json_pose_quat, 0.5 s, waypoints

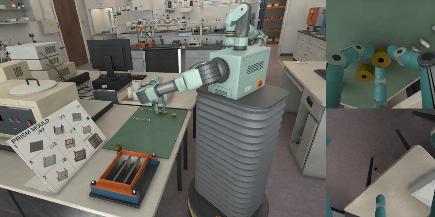R 284 -301 372, 0 0 -100, 72 70 0, 142, tips 0 -82 147, 71 41 147, -71 41 147. L 530 161 33, 0 -1 -100, 98 17 0, 23, tips 0 19 146, 16 -9 145, -18 -10 146. Base. Camera -517 907 692, 72 -54 -44, -62 -78 -6
{"right": {"position": [0.284, -0.301, 0.372], "rotation": [0.001, -0.389, -0.921, 0.000], "gripper": 0.142, "thumb": [0.000, -0.082, 0.147], "index": [0.071, 0.041, 0.147], "middle": [-0.071, 0.041, 0.147]}, "left": {"position": [0.530, 0.161, 0.033], "rotation": [0.004, 0.643, 0.766, -0.003], "gripper": 0.023, "thumb": [0.000, 0.019, 0.146], "index": [0.016, -0.009, 0.145], "middle": [-0.018, -0.010, 0.146]}, "base": [0.000, 0.000, 0.000]}

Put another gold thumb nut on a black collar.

{"right": {"position": [0.285, -0.301, 0.372]}, "left": {"position": [0.527, 0.164, 0.050], "rotation": [0.003, 0.635, 0.773, -0.003], "gripper": 0.019, "thumb": [0.000, -0.010, 0.127], "index": [-0.018, 0.011, 0.117], "middle": [0.019, 0.011, 0.116]}}
